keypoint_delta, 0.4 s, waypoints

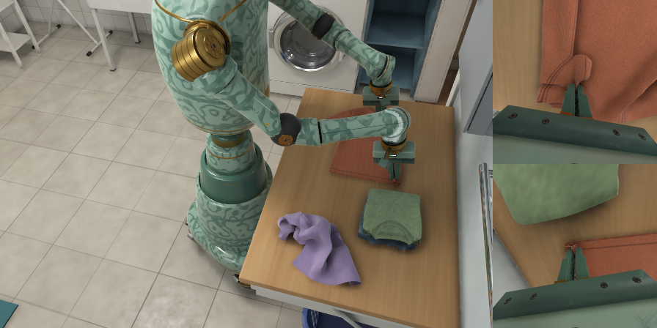R 385 964 825, 19 98 -6, -94 20 28, 4. L 399 956 1072, 17 98 -5, -94 17 28, 3. Base. Camera 1790, -5 73 68, 100 6 0

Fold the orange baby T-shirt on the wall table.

R502501499487504505478501508 L496504502488500502480505504
